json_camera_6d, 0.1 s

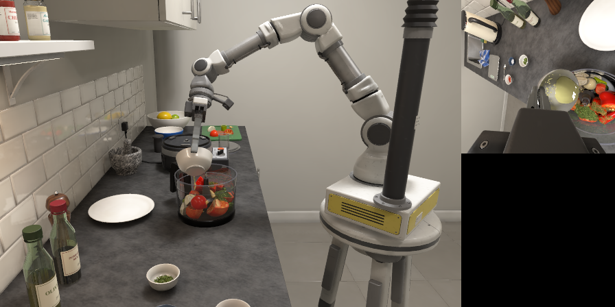R -99 -12 986, -9 94 -32, -11 31 95, 3. Camera 526, 0 -95 -30
{"arm": {"position": [-0.099, -0.012, 0.986], "rotation": [-0.989, -0.124, -0.080, -0.115, 0.305, 0.945], "gripper": 0.003}}

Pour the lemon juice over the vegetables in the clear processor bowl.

{"arm": {"position": [-0.100, -0.020, 0.996], "rotation": [-0.991, -0.118, -0.057, -0.104, 0.440, 0.892], "gripper": 0.000}}
